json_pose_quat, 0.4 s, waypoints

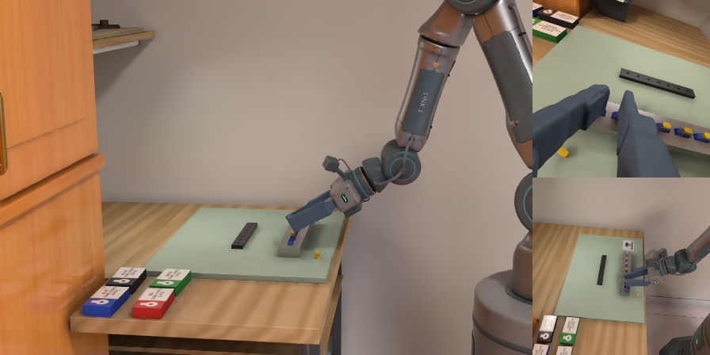R 552 -10 74, 82 26 -51, 30 -95 0, 17. Base. Camera -192 1583 536, 44 -87 -21, -89 -45 -1
{"arm": {"position": [0.552, -0.010, 0.074], "rotation": [0.077, -0.860, -0.133, -0.487], "gripper": 0.017}, "base": [0.000, 0.000, 0.000]}

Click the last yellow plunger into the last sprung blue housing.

{"arm": {"position": [0.552, -0.010, 0.081]}}
